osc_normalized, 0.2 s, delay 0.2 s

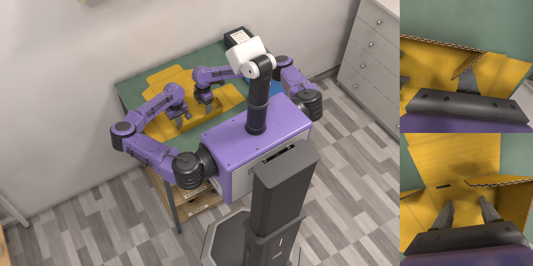R 522 -74 15, 0 0 -100, -100 0 0, 60. L 500 82 27, 3 0 -100, 0 100 0, 0. Base. Camera -556 495 1475, 53 -26 -81, -51 -86 -6

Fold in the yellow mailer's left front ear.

[0.000, 0.000, 0.000, 0.000, 0.000, 0.000, -0.29, -0.035, -0.024, -0.010, -0.011, 0.004, -0.002, 0.99, 0.000, 0.000, 0.000]
